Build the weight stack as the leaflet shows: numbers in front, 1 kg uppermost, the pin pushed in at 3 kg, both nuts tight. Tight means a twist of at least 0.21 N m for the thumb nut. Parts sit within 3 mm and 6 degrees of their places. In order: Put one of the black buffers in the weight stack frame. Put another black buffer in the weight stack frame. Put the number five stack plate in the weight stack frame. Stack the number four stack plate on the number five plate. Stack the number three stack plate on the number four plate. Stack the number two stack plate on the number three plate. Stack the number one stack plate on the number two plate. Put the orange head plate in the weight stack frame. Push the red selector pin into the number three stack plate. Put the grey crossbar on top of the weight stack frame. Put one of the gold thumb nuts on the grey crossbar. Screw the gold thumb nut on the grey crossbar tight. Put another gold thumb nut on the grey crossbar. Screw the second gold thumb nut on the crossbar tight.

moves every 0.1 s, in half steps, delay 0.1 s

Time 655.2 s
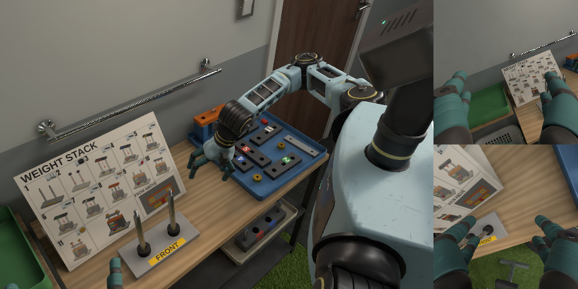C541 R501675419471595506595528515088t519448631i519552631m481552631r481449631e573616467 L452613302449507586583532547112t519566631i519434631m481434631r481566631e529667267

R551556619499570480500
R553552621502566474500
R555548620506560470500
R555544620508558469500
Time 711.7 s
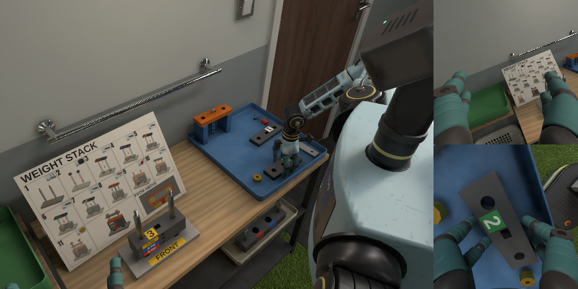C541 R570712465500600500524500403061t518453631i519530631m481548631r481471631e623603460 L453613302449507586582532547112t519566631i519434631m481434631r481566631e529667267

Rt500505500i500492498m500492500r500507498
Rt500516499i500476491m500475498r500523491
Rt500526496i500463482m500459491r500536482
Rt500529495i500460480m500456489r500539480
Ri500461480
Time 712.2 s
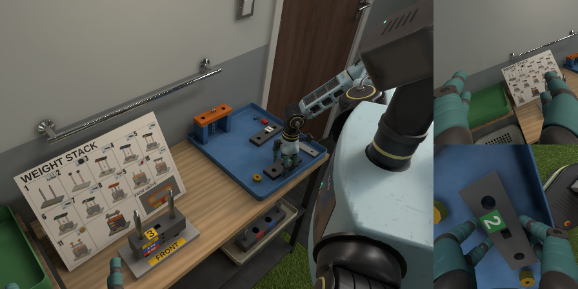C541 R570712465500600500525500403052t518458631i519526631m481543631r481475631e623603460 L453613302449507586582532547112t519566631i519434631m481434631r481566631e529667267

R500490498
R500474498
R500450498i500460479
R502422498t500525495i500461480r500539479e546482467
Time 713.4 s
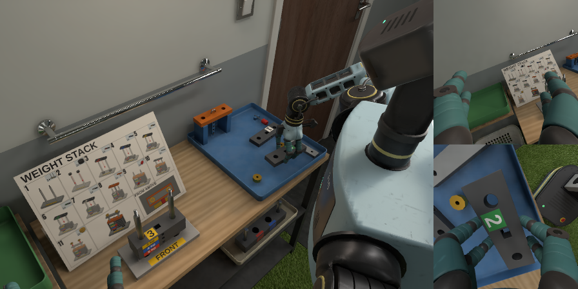C541 R570696466500600500524500403050t518461631i519526631m481541631r481475631e632599453 L452613302449507586582532547112t519566631i519434631m481434631r481566631e529667267

R475480482500482500500
R452472469500466500500
R433470461502452500500
R414460450502438500500
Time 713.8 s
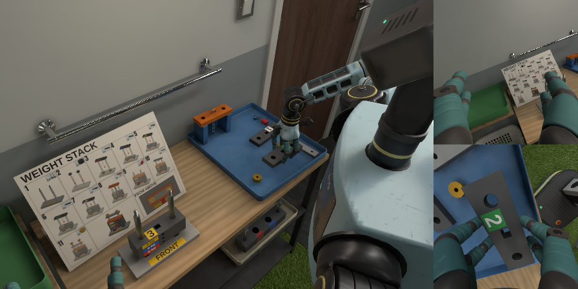C541 R565694463500600499536499407050t518461631i519526631m481541631r481475631e631599454 L453613302449507586582532547112t519566631i519434631m481434631r481566631e529667267

R402454443500428500500
R393448437500424500500
R391448436500422502500
R393446433500420502500
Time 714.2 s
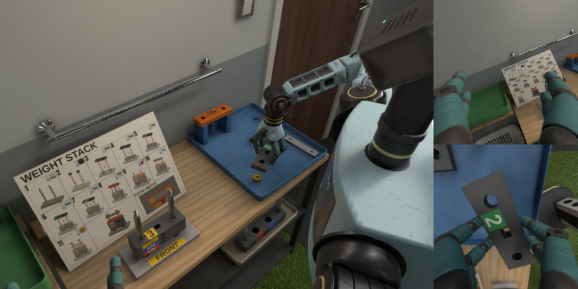C541 R548687454501600500571500430050t518461631i519526631m481541631r481475631e620603462 L452613302449507585582532547112t519566631i519434631m481434631r481566631e529667267

R395446429500420502500
R400444425500418502500
R406446420500418500500
R414446416500418500500e381512512
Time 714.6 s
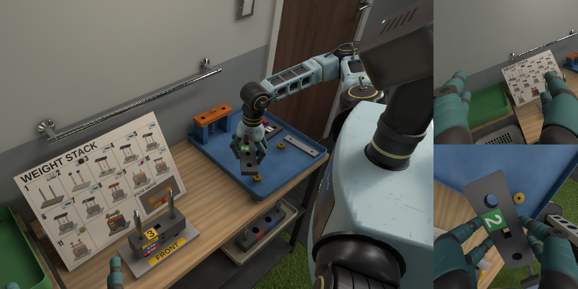C541 R530679442500600500596500471050t518461631i519526631m481541631r481475631e602607468 L452613302449507585582532547112t519566631i519434631m481434631r481566631e529667267

R420446411500418502500e382502504
R423444409500418502500
R427446407500418502500
R429446407498420500500
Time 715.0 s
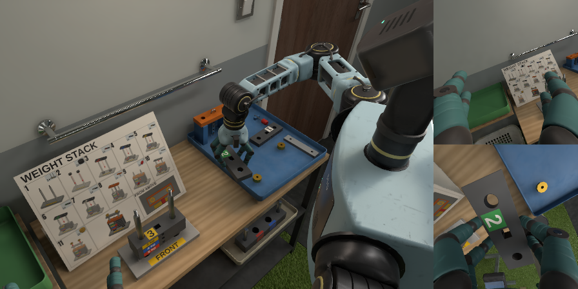C541 R516671427500600500598500520050t518461631i519526631m481541631r481475631e582609469 L452613302449507585582532547112t519566631i519434631m481434631r481566631e529667267

R431446405498420500500
R431444405498418502500
R429446405500418502500
R429448407500418502500
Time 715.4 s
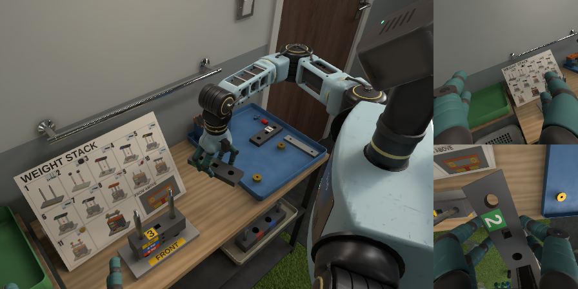C541 R503662411501600500577499563050t518461631i519526631m481541631r481475631e561608464 L452613302449507585582532547112t519566631i519434631m481434631r481566631e529667267

R429450407500418502500e397478435
R429458409498418502500e409482430
R428466411498420502500e417482426
R424480413498420502500e420490417
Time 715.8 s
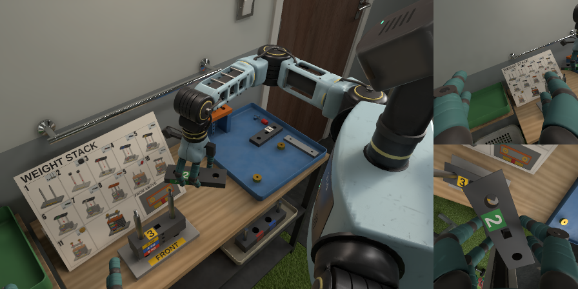C541 R491656395501600500538499592050t518461631i519526631m481541631r481475631e543605454 L452613301449507585582532547112t519566631i519434631m481434631r481566631e529667267

R422490415498420502500e426494411
R426502423498426502500e436500412
R435510434500436504500e448506421
R451510453500452504500e466506440
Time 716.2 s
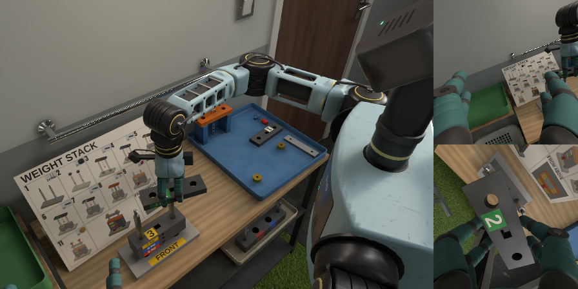C541 R477655381502600500493500600050t518461631i519526631m481541631r481475631e530604439 L452613301449507585582532547112t519566631i519434631m481434631r481566631e529667267

R468508470500468504500e479504459
R485502485498482502500e488500479
Re495500492
hold
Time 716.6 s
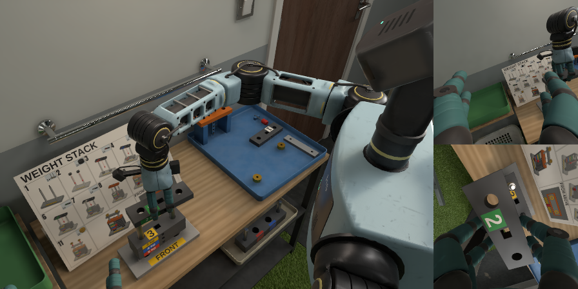C541 R471657375501600500473500596050t518461631i519526631m481541631r481475631e525605430 L452613301449507586582532547112t519566631i519434631m481434631r481566631e529667267

hold
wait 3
R504492504
hold
R504492504
